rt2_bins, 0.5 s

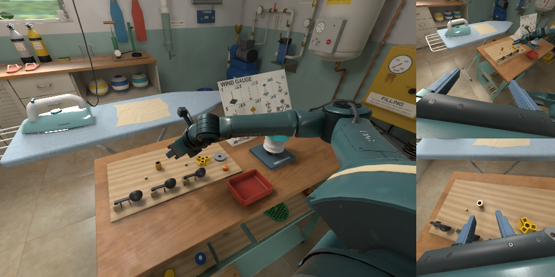R 560 -235 136, 67 19 -72, 28 -96 1, 44. L 370 389 390, 57 -62 -53, -77 -63 -9, 110. Base. Head -35 36. Camera 101 -50 533, 67 -46 -58, -57 -82 0

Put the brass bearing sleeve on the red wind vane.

0 170 156 82 129 126 126 153 128 128 128 128 128 128 0 128 128 128 128 128
